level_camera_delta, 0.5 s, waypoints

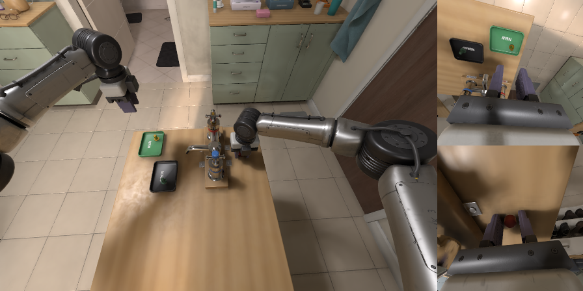R 90 573 349, 0 100 0, 100 0 7, 32. L -280 378 409, 0 100 0, -7 0 100, 26. Base. Camera 587, 0 83 56, 100 0 0

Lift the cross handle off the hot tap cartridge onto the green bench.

R500443500500500500540 L500500500500500500500 B500500500
